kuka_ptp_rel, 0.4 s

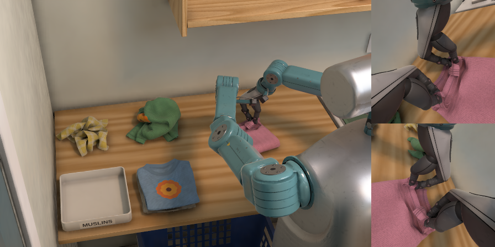R joints 76 7 -72 43 62 -61 9, 637 -71 40, -19 -10 -98, 87 44 -21, 1, tips 16 34 125, 21 49 125, 7 51 126. L joints 72 -5 -51 34 41 -65 5, 638 26 41, -18 9 -98, -88 43 20, 1, tips 16 -34 125, 21 -49 125, 7 -50 125. Torso joints 330. Base. Camera -586 760 1234, 69 -33 -64, -42 -91 1

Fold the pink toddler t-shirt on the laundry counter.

R: PTP_REL {A1 -1.17, A2 2.24, A3 -0.02, A4 4.00, A5 -1.95, A6 3.05, A7 2.21}
R: GRIP(0.0)
R: SET_thumb({thumb_x -3.0, thumb_y -24.7, thumb_z 11.9})
R: SET_index({index_x 2.5, index_y 22.2, index_z 9.2})
R: SET_middle({middle_x 0.1, middle_y 15.0, middle_z 4.3})
L: PTP_REL {A1 -1.86, A2 2.54, A3 -1.32, A4 5.08, A5 -0.35, A6 2.25, A7 2.42}
L: GRIP(0.0)
L: SET_thumb({thumb_x -2.3, thumb_y 21.9, thumb_z 11.0})
L: SET_index({index_x 2.3, index_y -22.0, index_z 9.4})
L: SET_middle({middle_x -0.7, middle_y -13.6, middle_z 4.5})
